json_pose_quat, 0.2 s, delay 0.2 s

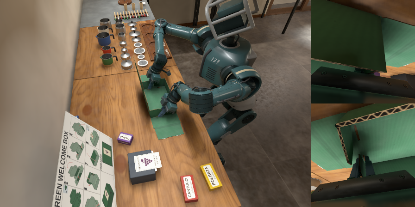R 436 -135 805, 36 1 -93, -5 100 -1, 13. L 419 108 799, 55 2 -84, -5 100 0, 2. Base. Camera 574 838 1685, -12 -67 -73, -98 20 -2
{"right": {"position": [0.436, -0.135, 0.805], "rotation": [0.185, -0.025, 0.982, 0.001], "gripper": 0.013}, "left": {"position": [0.419, 0.108, 0.799], "rotation": [0.285, -0.023, 0.958, 0.006], "gripper": 0.002}, "base": [0.000, 0.000, 0.000]}

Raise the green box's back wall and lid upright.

{"right": {"position": [0.437, -0.135, 0.810], "rotation": [0.184, -0.026, 0.983, 0.000]}, "left": {"position": [0.417, 0.110, 0.791], "rotation": [0.293, -0.019, 0.956, 0.007], "gripper": 0.000}}
